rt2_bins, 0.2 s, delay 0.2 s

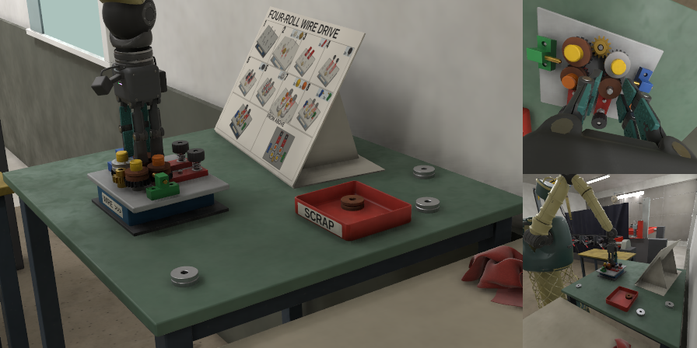R 643 -71 961, 0 0 -100, 34 94 0, 36. Base. Camera -263 -1078 1379, 73 60 -34, 62 -78 -5

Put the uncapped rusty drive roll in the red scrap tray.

0 130 124 144 128 128 128 186 128 128 128
